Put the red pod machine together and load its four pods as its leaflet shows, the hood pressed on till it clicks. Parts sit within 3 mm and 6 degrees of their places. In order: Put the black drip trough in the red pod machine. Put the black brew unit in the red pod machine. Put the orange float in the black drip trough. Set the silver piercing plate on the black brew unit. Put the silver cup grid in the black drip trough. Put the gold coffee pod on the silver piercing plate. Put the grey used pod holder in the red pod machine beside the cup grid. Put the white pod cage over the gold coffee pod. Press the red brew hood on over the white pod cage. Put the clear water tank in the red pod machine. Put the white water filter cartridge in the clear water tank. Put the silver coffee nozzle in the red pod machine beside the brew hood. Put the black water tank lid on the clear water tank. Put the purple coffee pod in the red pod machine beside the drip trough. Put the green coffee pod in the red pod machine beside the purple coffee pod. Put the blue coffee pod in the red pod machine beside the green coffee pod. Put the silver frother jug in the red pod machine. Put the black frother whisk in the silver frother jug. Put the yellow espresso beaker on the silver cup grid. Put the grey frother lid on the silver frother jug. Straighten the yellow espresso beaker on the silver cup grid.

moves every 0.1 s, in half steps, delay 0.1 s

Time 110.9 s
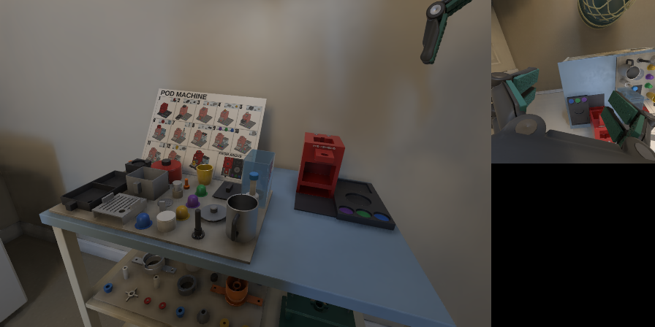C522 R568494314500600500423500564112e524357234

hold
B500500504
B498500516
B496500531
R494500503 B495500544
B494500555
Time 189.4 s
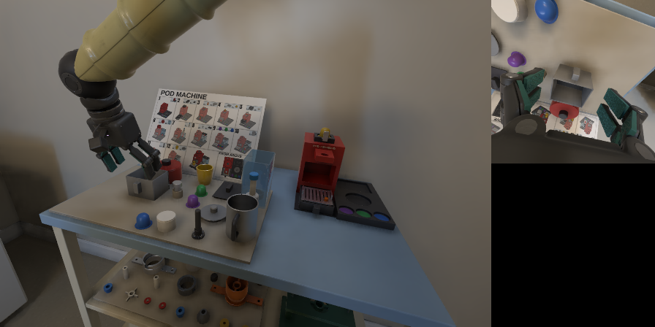C522 R434560377509594533403500526100e525452308

R498538499
R500534500e499520511
R500528500502500501500
R500522500
R498512499
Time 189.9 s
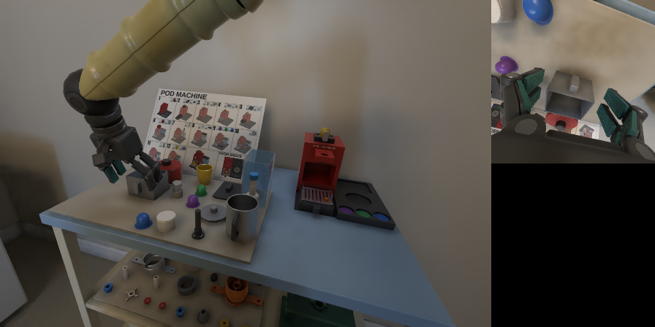C522 R434569377508594533403500525100e524456311

hold
hold
R500500500500500500473
R500500500
hold
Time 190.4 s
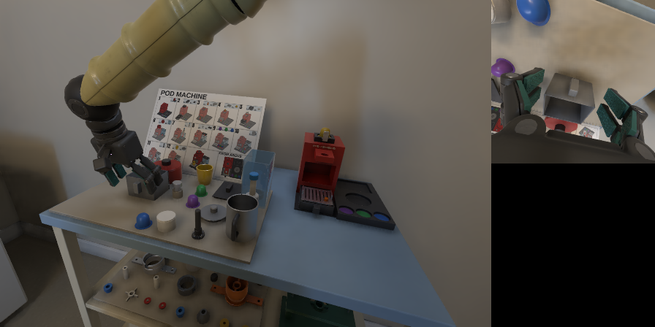C522 R434571376508594533403499525098e524457311

hold
hold
hold
R500474500
R501448498e511476483
R508430490e520468477
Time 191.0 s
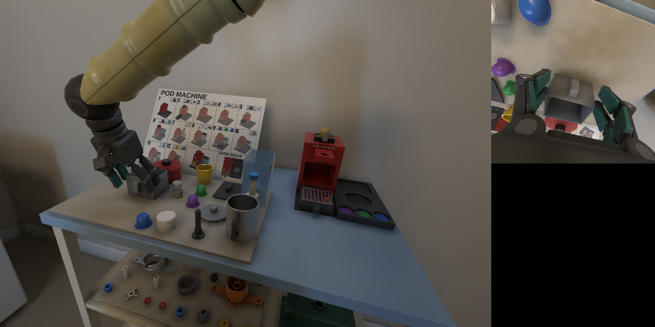C522 R434569377508594533403500525083e524456311

R517430482e526462469
R535446465e542464461
R551468444e558470457
R567480432e569472449
R575484430e575476443
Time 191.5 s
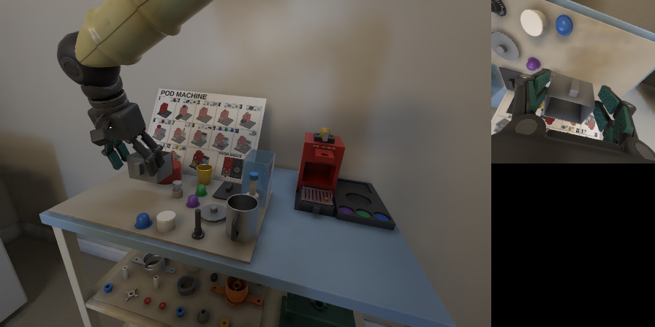C522 R442553369508594534403499525083e534446301

R577486426e579482439
R581486428e580484434
R583486432e580488430
R585488433e583494425
R588488436e583500420
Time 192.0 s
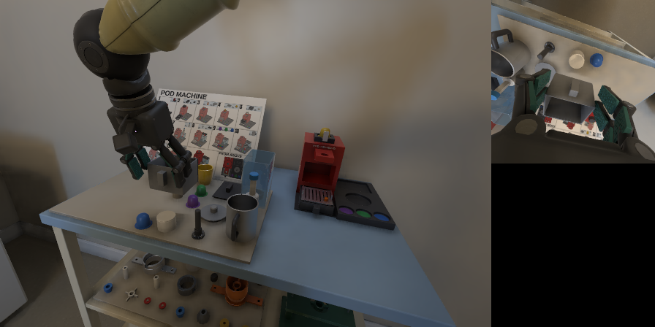C522 R463549349508594534403499525083e557441283

R590488440e583506416
R594492445e584514409
R598494451e584522405
R602498460e583532404
R605500471e578538404
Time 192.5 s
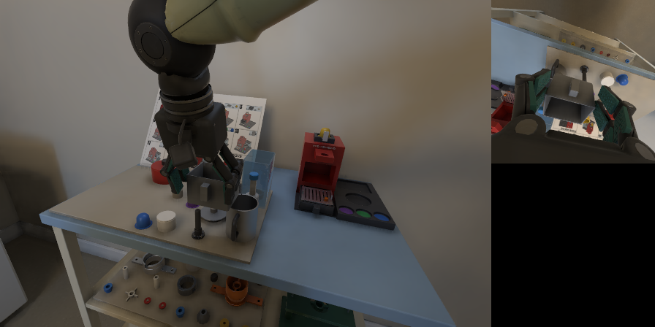C522 R489546333507594534403499525083e581444259

R605502483501500498500e570544406
R607502497e562548413
R606506515e550550430
R603512532e537546450
R595518548e523534471
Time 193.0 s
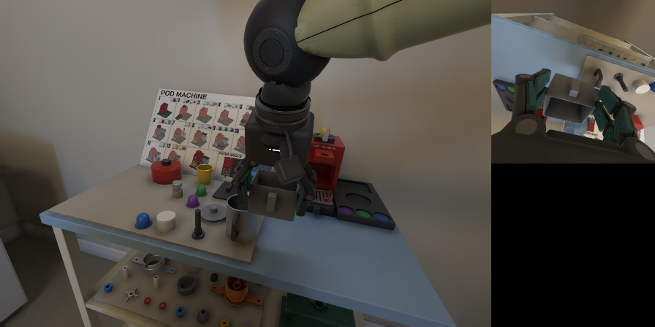C522 R518547331507594534403498524083e599457234

R586520563e512528495
R578522575e503520515
R568522583e497512530
R559522587e489506544
R553522591e484504553
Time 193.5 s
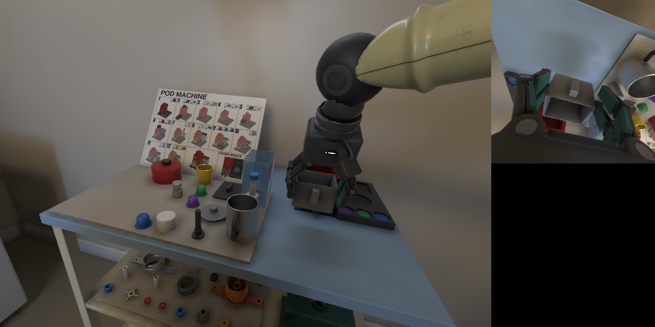C522 R541552348507594533403499525083e602464234

R543522588e483506557
R533520582e481506556
R523520570e481508551
R515516556
R508508534
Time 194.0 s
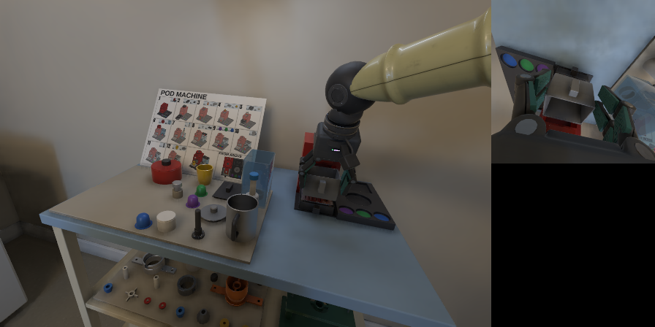C522 R552558370508594533403499525083e598466249

hold
hold
hold
R500502509497500501500
R504504518496498503500
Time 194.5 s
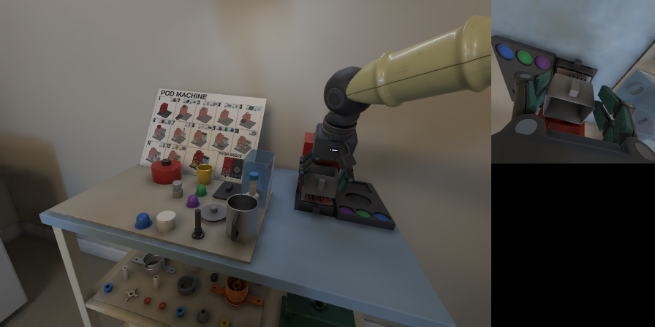C522 R553560375508594534403499525083e596466252

R505502523
R505500521
R502498513
hold
R499498502
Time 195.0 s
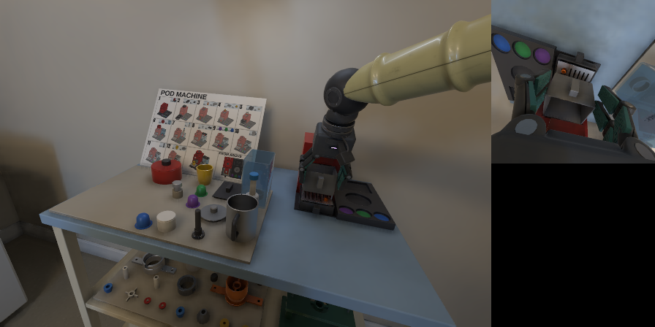C522 R554560380507594532403498524083e594466256

hold
hold
hold
R503498515
R508500532e490506522
R509500537e490510526
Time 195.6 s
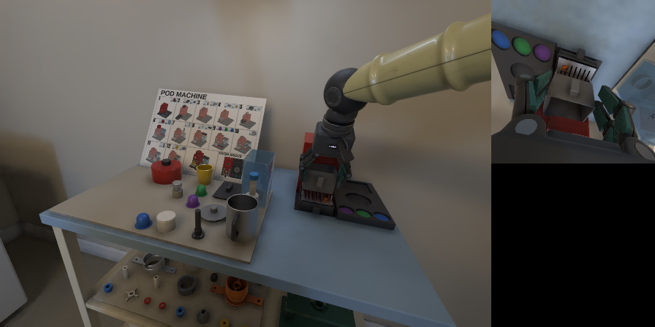C522 R555560382506594533403498524083e594466257

R508500534e489506524
R506500526e491506520
R503502520
hold
R501500503
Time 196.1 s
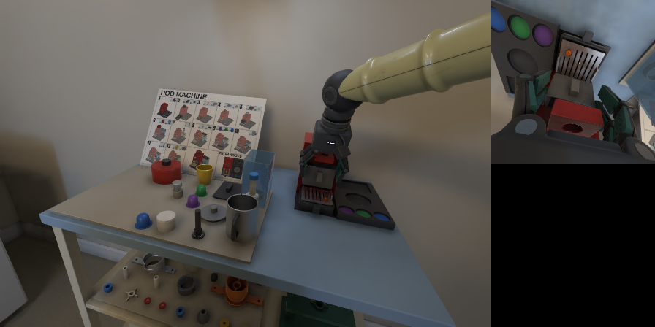C522 R556560390507594533403499524083e591468263

R500500500
hold
R498500499500500500511
hold
hold
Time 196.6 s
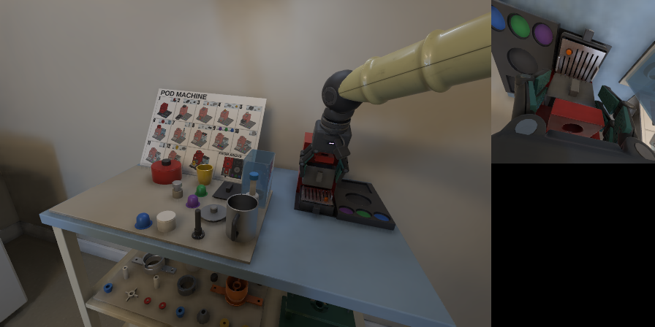C522 R557561390507594533403499524088e591468263

hold
R499498497
R496496486
R491494475501502498500
R490492469
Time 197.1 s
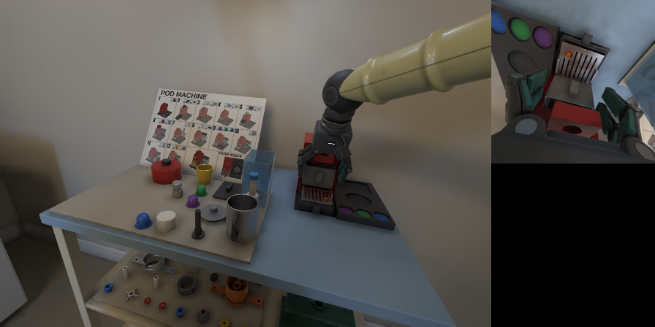C522 R556560388507594533403499524094e591468262

R490492472
R495496484
hold
R498500499
R498498499500500500463
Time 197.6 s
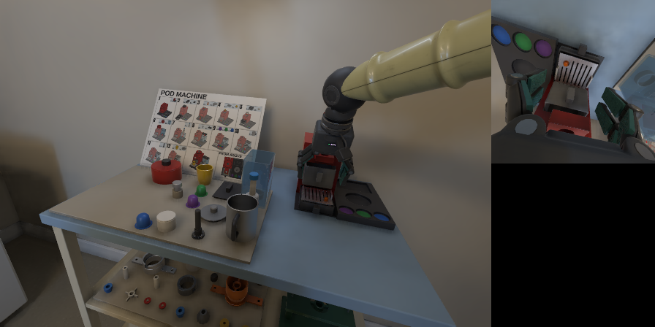C522 R555559383508594533403499525094e593466258

hold
hold
hold
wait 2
R499500502
R502500513e498508508
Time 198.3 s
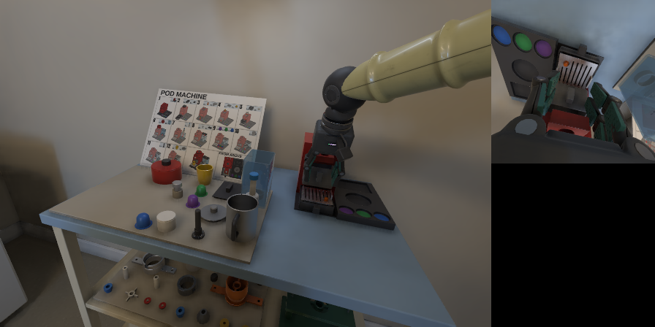C522 R555559383508594533403499525057e593466258

R505500523
R506500526
R504498525
R502496522
R503498515
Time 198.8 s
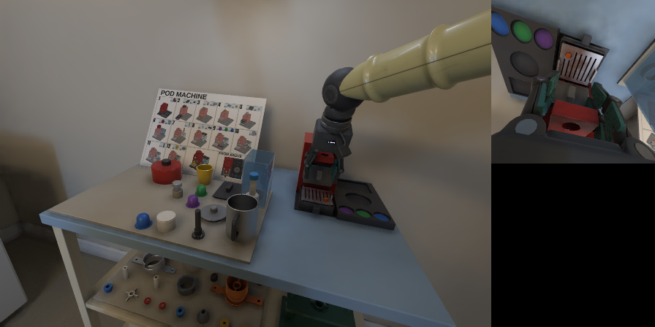C522 R556559389508594533403499525057e591467262

R502500508
hold
hold
R494494478
R487486454e519490462
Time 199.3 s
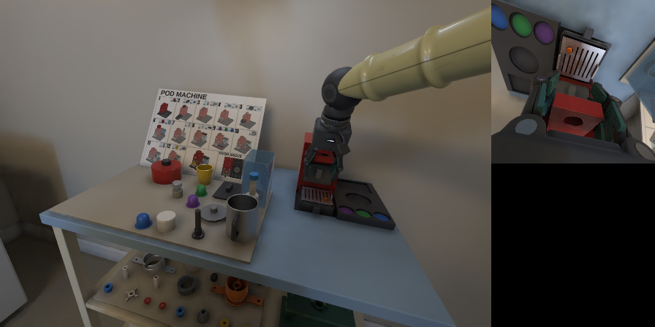C522 R557559390508594533403499525057e590467264

R481476430e527492446
R478474419e528488438
R474476426500502500500e521486445
R468476439497506501500e511486463
R445472458493512501500
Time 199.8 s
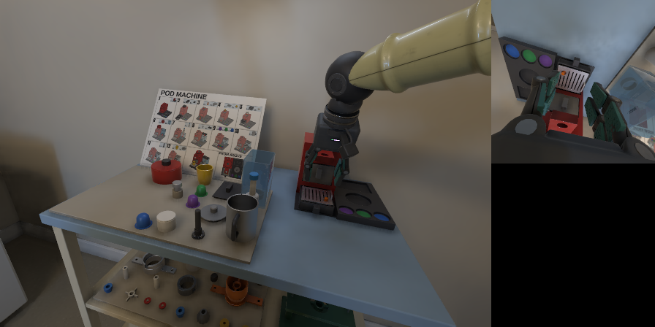C522 R551553371508594534403499526057e596464250

R423466474490520501497
R407464483488526505500e457454540
R400466482488528505500e454458546
R397478480488528505500e449458552
R394490481490528506500e445462554
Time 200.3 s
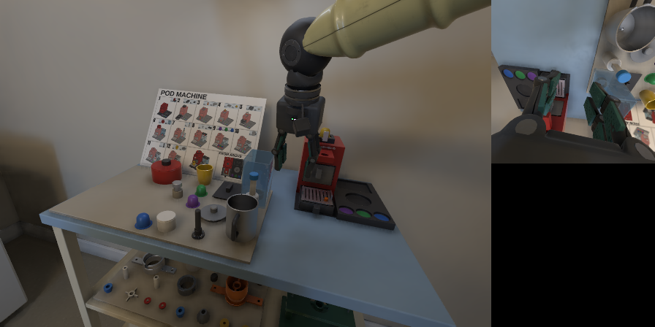C522 R529544364512596524411499546054e589454255

R392504481489528508500e444470556
R394516481489530508497e445478559
R397524480491530509500e445484559
R397528480491528509500e446490557
R397530480491526509500e446496557
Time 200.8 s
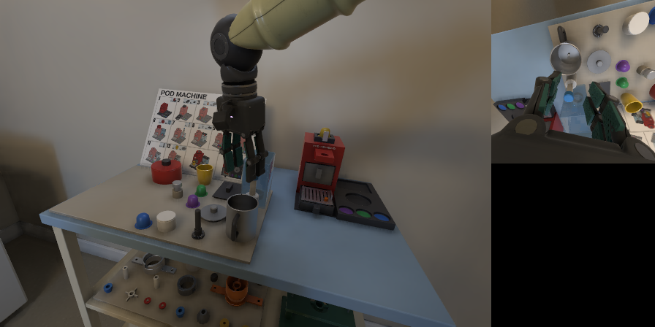C522 R500548358510599511428500569051e573445270

R396532481492528510500e447498555
R398532482493528512500e448502553
R400534482493526512500e449506552
R409540482494524511500e451510548
R422548484495522509500e456518547
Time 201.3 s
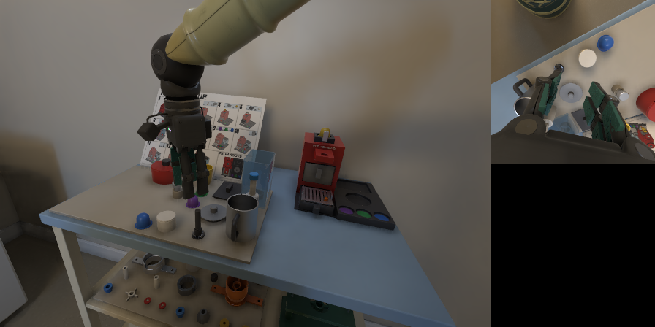C522 R472557353504600502448500586051e557445286

R446554491497516505500e470522538
R468552496500508504500
R488532498
R496510498
R498500499499500502500
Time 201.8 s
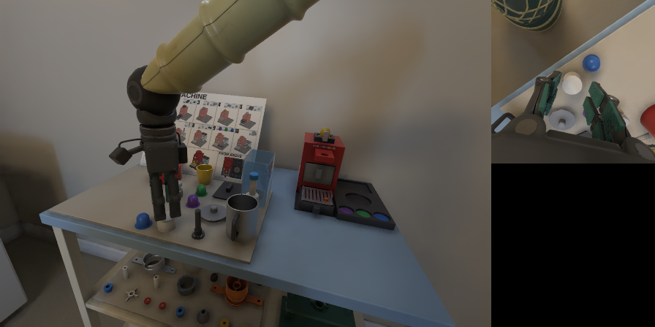C522 R462568351500600500457500590051e549449295

hold
hold
hold
hold
hold
R503498499
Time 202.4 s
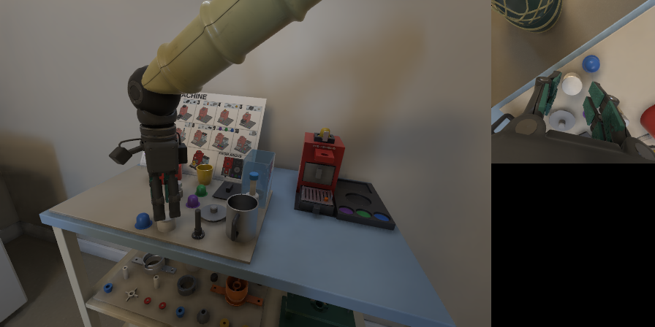C522 R461568351500600500457500590051e549449295

hold
hold
hold
R498520499
R499540497501502498500e494516515
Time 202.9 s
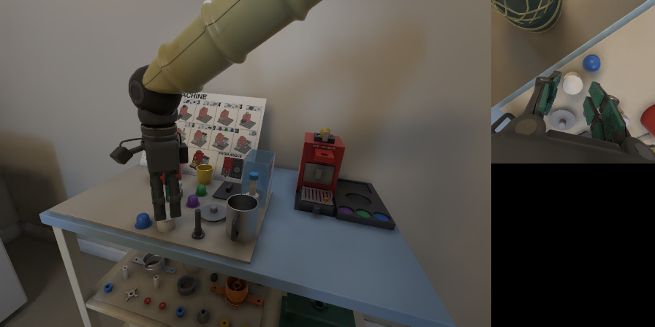C522 R462568351500600500457500590051e549449295

R501542498
R502530501
R500514500
hold
hold
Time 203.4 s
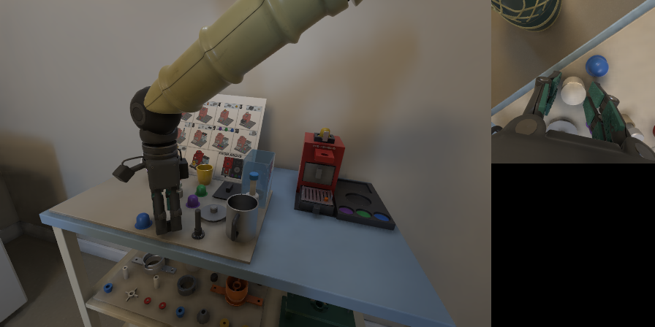C522 R462577351500600500458500591051e548453298

R500500500500500500476
hold
hold
hold
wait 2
R500476500
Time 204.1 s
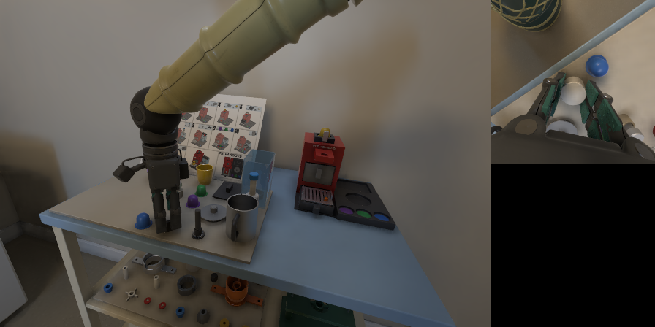C522 R462577351500600500458500591037e548453298

R502450501e513480480
R511430506500496500500e523478471
R525424514500492500500e528476465
R545430527500488500500e538486464
R562438537500484500500e544498465
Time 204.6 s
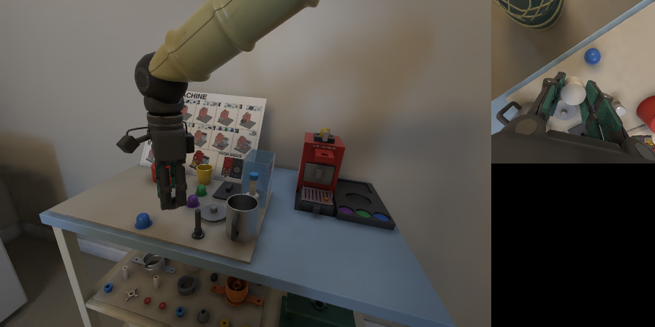C522 R466561353500600501454499589037e552448292

R574448543498482499500e545506468
R578452545498482499500e541510470
R577454547500480500500e538510473
R577454547501480498500e531508476
R579456548501480498500e528508479
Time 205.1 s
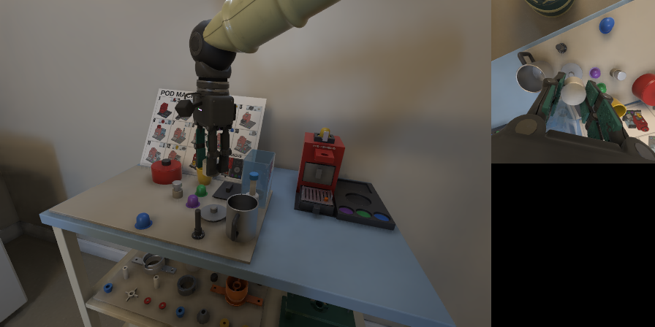C522 R487547365499600500439499579037e564449283

R580458549501480498500e525512484
R583462548501480498500e523514487
R583468548501480498500e518514492
R582470550501480498500e515516494
R582472550501478498500e512516500
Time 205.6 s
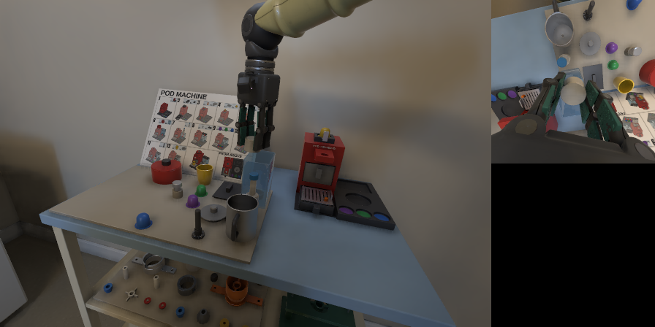C522 R510536379500600500424500566037e572453278

R584472551501478498500e508516502
R584472551501480498500e506518506
R584474551501480498500
R584472551501478498500
R582472550501478498500
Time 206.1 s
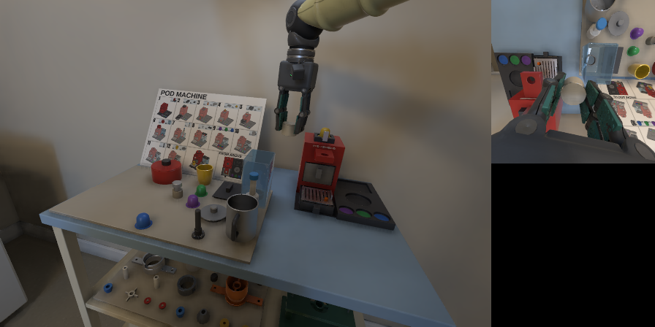C522 R534528393500600500412499548037e574458279

R582474550501480498500e491518520
R583478553501480498500e488524525
R581488552501480498500e483524527
R566502541503482499500e486522526
R545512530501488498500e487522523
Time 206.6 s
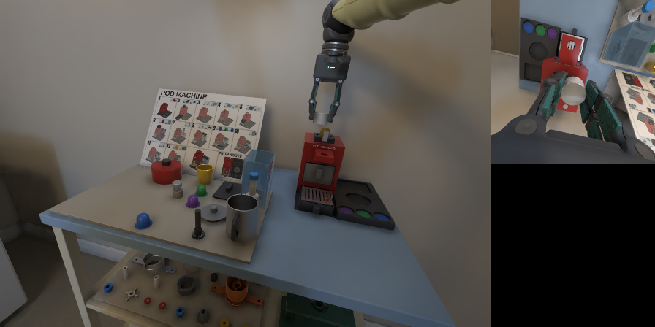C522 R557523407499600500405499530037e570464286

R523508517502494496500
hold
hold
hold
hold
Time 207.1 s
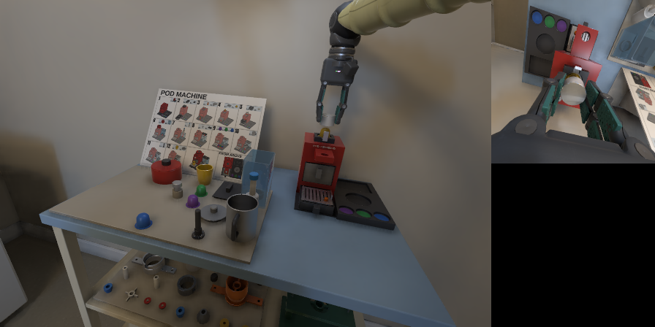C522 R562525410500600501403500526037e569467289

hold
hold
R497500501
hold
hold
hold
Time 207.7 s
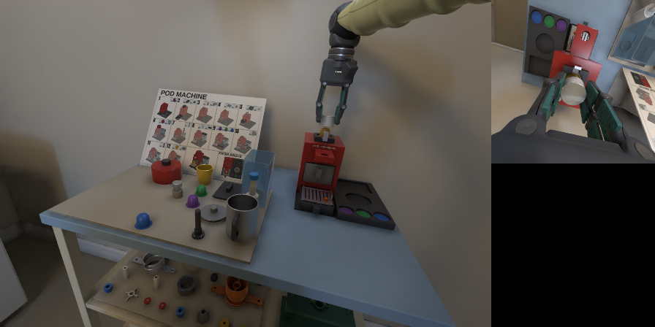C522 R561525410500600501403500526037e569467289

hold
R499508497503498499500
R499518497505498498500
R501526498
R498528499
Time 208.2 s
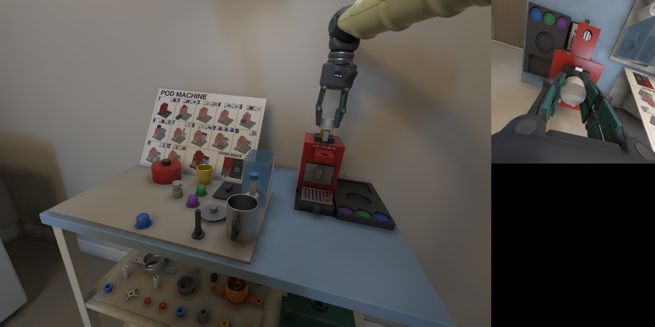C522 R562528410501600503403500525037e570467288

R497526501
R500520500
R501510498
R498504499
hold
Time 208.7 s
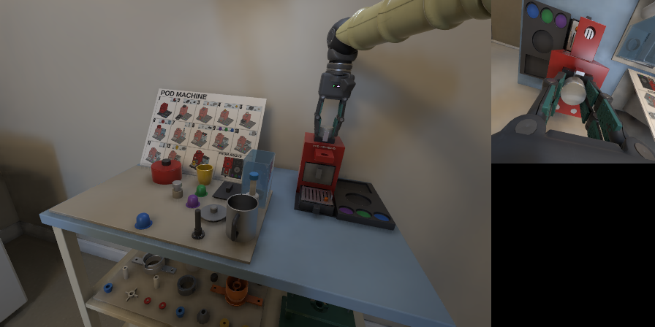C522 R562534410501600504403500525037e571469288

hold
R500500500500500500510
R500500500502500501509
hold
hold
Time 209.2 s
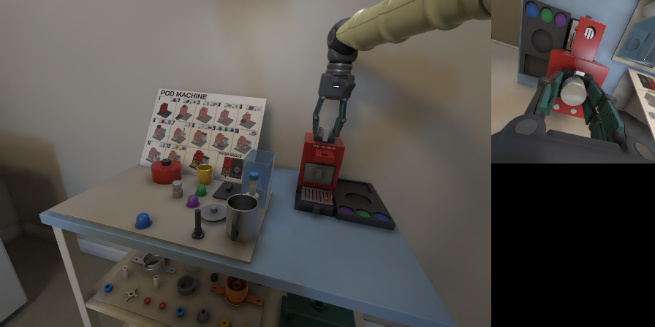C522 R562534410500600504403499525046e572469288

hold
hold
R498480499e500498500
R496460500e496490500
R482452499e490480501
R464458499e486478504
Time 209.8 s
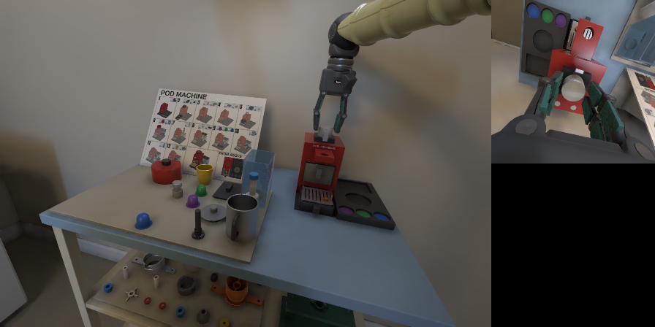C522 R562530410500600504403499525046e571468287

R438474500498500499500e482482508
R415492501498500499497e476486514
R401508502498500499497e474488518
R399518501e473492520
R399524501e472496521
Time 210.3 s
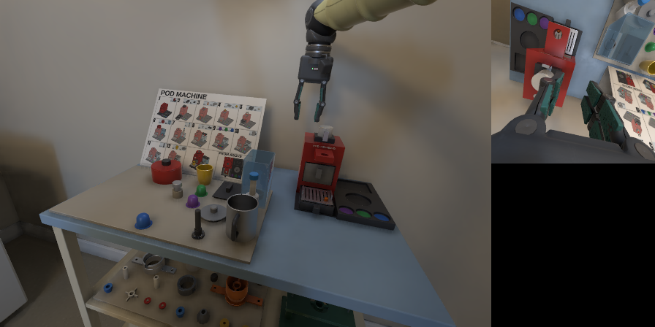C522 R543525410501600503403500525043e566463290

R401530502499500502500e471502523
R401534502e469504527
R402534501e468504528
R400534500e463502530
R402534501499500502500e460504531
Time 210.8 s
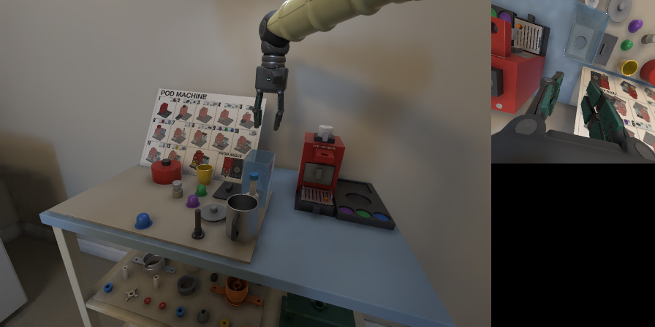C522 R516533410501600503403500525043e558463297

R401534502e457508533
R401532502e454508534
R402532501e452508533
R402532501497500501500e449514534
R402534501e447516535
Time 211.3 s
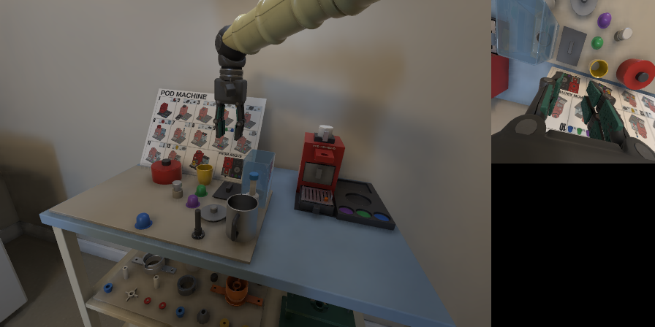C522 R488543411500600502403500525043e545464305

R401536502e444512531
R401532502e441514532
R402532501e440516531
R402534501e438518530
R406534501499500502500e437520527
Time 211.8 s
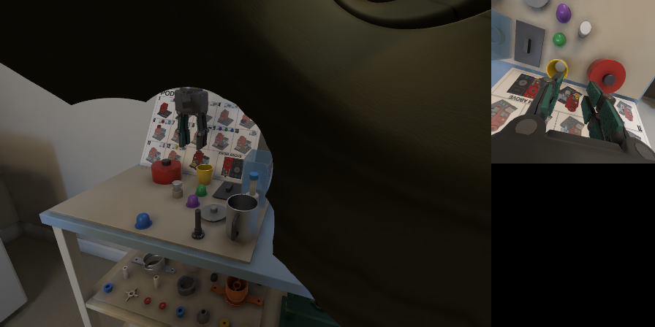C522 R461552411500600500403500525043e528469315

R422528500e446518523
R443524500e459514516
R470512501e477506508
R489502499e494504503
hold
